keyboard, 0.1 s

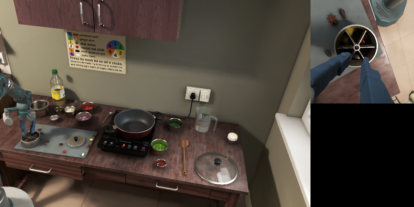R -733 1070 1270, -12 99 -10, -79 -15 -59, 29. Base. Camera 1142, 3 54 84, 100 -5 0

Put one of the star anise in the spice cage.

> d1 r4 w4 e1
